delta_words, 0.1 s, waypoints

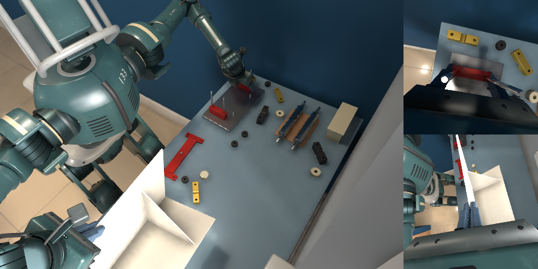R -239 557 205, 18 81 56, 82 18 -54, 3. L 113 911 936, 27 90 34, 79 -1 -62, 75. Base. Camera 950, -5 80 60, 100 7 0

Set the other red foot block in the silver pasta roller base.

R up 1 tipaway 0 open 2 L right 1 down 2 away 1 tipaway 0 close 10 B500501500
